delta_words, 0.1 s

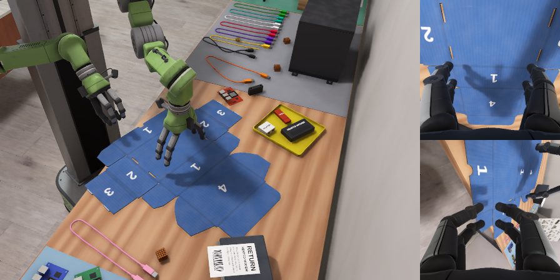R -280 810 871, 51 72 -47, 53 -70 -49, 20, tips 18 -18 147, 18 17 146, -18 18 146, -18 -18 146. L -64 816 761, 0 100 0, 68 0 73, 126, tips 18 74 147, 18 -74 147, -18 -74 147, -18 74 147. Base. Camera 891, 2 72 69, 100 -3 0

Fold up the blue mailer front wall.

R left 3 down 21 near 7 open 1t500500500i500500500m500500500r500500500 L left 3 down 21 near 5 tipaway 0 B500500500
